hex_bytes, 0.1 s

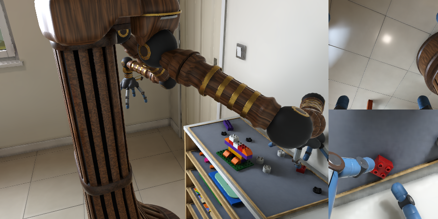R 565 709 948, 7 100 7, 75 -10 65, 45, tips 0 -32 179, 146 0 158, 0 32 178, -146 0 157. L -276 752 1806, 0 100 0, 99 0 -11, 195, tips 0 110 179, 110 0 179, 0 -110 179, -110 0 179. Base. Camera 767, -2 42 91, 100 4 0

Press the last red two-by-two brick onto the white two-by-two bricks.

7F87FF8077FE7F47FAC62800800800800800800800800800800800800800800800800800800000800800800800800800800800800800800800800800800
